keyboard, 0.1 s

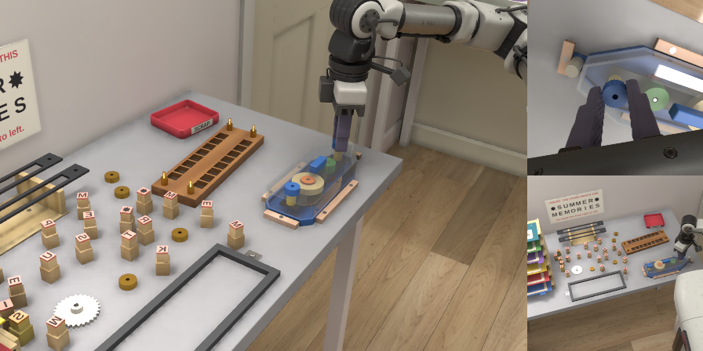R 161 543 993, 0 100 0, 3 0 -100, 23. Camera 602, 3 53 85, 100 -5 0

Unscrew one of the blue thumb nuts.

> r2 q1 x8
